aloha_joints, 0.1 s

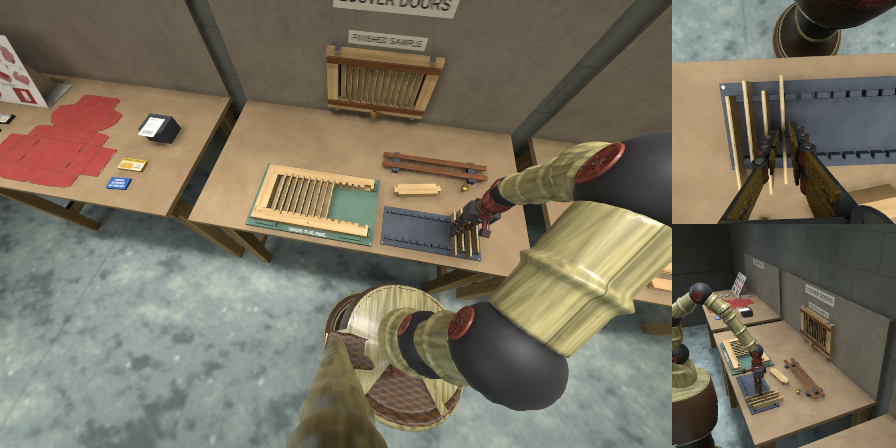R joints 26 2 44 102 0 32 -26, 441 -197 52, 0 0 -100, 0 100 0, 16. Torso joints 267. Base. Head 11 66. Camera 35 200 847, 40 8 -91, 19 -98 0
[0.450, 0.037, 0.765, 1.781, 0.004, 0.559, -0.455, 0.12, 0.267, 0.000, 0.000, 0.000, 0.187, 1.150]

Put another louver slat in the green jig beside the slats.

[0.451, 0.051, 0.773, 1.774, 0.004, 0.545, -0.456, 0.00, 0.267, 0.000, 0.000, 0.000, 0.187, 1.150]
